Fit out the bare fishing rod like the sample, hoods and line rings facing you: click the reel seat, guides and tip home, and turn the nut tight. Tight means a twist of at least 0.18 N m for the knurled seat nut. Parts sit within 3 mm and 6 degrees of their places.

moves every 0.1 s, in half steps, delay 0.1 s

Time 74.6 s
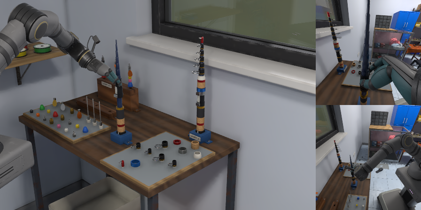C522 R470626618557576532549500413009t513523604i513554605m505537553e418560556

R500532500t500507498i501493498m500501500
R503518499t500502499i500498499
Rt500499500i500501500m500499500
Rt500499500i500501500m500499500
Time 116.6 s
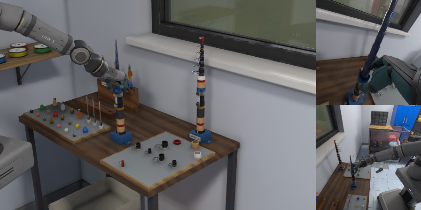C522 R471632618500589546600501498024t512514604i513565606m505537562e385552561

R505490503501444498500
R505488503501442498500
R505490503502442501500
R505494504502440501500e560512467
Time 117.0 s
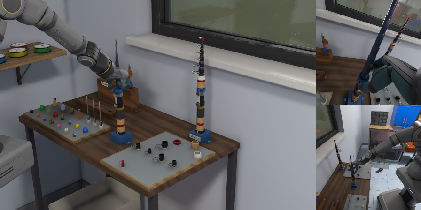C522 R471631618486589543595500531024t512514604i513565606m505537562e406543545

R506500505501432503500
R505502507502408501500
R507502508502386501500
R505500507502374501500
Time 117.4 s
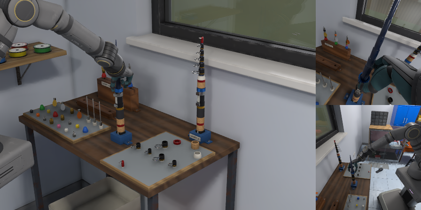C522 R471630619471589536577500564024t512514604i513565606m505537562e417547541

R505502504499378502500
R504502502497398501500
R500504500497424501500t500504500i500495499
R498502499499454502500t500505500i500494499
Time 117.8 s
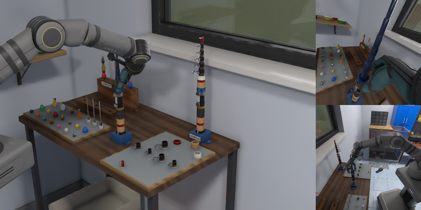C522 R472631619454589505510500599024t512514604i513565606m505537562e431565546

R498500499i500494500
R500498500500492500500t500504500i500496500
R500498500500496500500t500504500i500496500
Rt500504500i500499500
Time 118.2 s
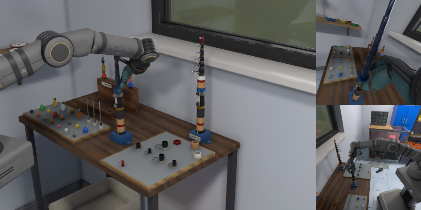C522 R471631619454589497495500600016t512519604i513559605m505537562e435576548

R500498500502510501500t501503499i501496499
R501498498502536501500t501507498i501490498m500500498
R500498496500562500500t501512497i502485496m500500497
R496498494500594500500
